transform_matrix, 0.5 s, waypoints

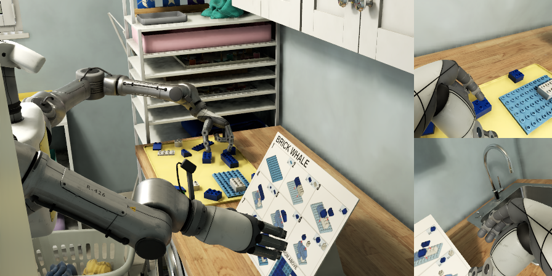R 537 -513 245, 67 47 -57, 57 -82 0, 49, tips 13 18 134, 25 83 135, 7 84 136, -11 84 131. L 680 330 73, -13 -53 -84, -98 19 3, 35, tips 13 -15 134, 16 -87 135, 7 -47 80, -11 -44 71. Base. Camera 221 -1362 796, 22 90 -36, 97 -25 -4
right matrix: 0.465 0.575 0.673 0.537 0.331 -0.818 0.470 -0.513 0.821 0.004 -0.571 0.245; gripper: 0.049; thumb: 0.013 0.018 0.134; index: 0.025 0.083 0.135; middle: 0.007 0.084 0.136; ring: -0.011 0.084 0.131
left matrix: -0.140 -0.982 -0.128 0.680 -0.825 0.188 -0.534 0.330 0.548 0.031 -0.836 0.073; gripper: 0.035; thumb: 0.013 -0.015 0.134; index: 0.016 -0.087 0.135; middle: 0.007 -0.047 0.080; ring: -0.011 -0.044 0.071
base: 0.000 0.000 0.000

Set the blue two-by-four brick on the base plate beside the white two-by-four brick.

right matrix: 0.466 0.575 0.673 0.537 0.331 -0.818 0.470 -0.512 0.821 0.004 -0.571 0.245; middle: 0.007 0.084 0.135; ring: -0.011 0.085 0.131
left matrix: -0.269 -0.952 -0.147 0.661 -0.838 0.307 -0.452 0.410 0.475 0.001 -0.880 0.052; index: 0.017 -0.087 0.135; ring: -0.011 -0.043 0.071
